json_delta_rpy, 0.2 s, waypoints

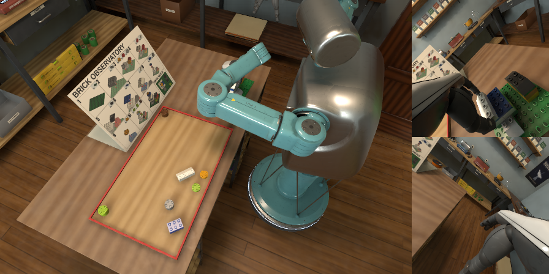R 419 -420 204, 0 0 -100, 98 -20 0, 96, tips 15 -12 123, 21 106 124, 4 106 125. L 456 -65 79, 0 0 -100, -100 9 0, 39, tips 15 -10 124, 15 -83 125, 6 -45 64. Base. Camera 229 743 888, 21 -51 -83, -92 -40 1

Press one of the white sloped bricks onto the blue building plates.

{"left": {"position": {"x": 1.3, "y": -3.1, "z": -1.0}, "rotation": {"roll": -0.2, "pitch": 0.4, "yaw": 0.0}, "grip": 0.25, "thumb": {"thumb_x": 1.3, "thumb_y": -20.1, "thumb_z": -2.1}, "index": {"index_x": 1.9, "index_y": 19.4, "index_z": -2.1}, "middle": {"middle_x": 0.0, "middle_y": 0.0, "middle_z": -0.1}}}
